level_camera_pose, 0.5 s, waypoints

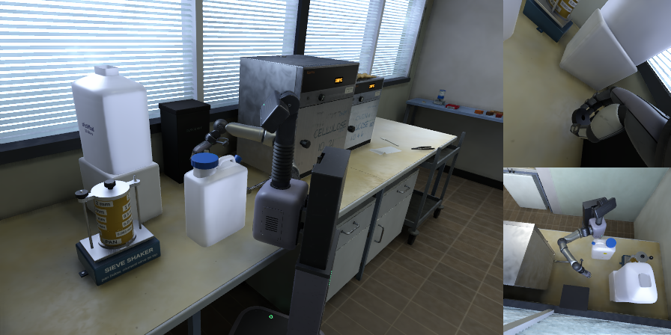R -207 616 1365, -3 100 -1, -92 -3 -39, 28, tips 13 19 105, 18 59 106, 3 59 105, -11 53 102. Base. Camera 769, 2 41 91, 100 -5 0
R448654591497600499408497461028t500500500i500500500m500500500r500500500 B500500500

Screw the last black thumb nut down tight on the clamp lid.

R453652591498600499411498454013t500508498i499495499m501497499r500501500
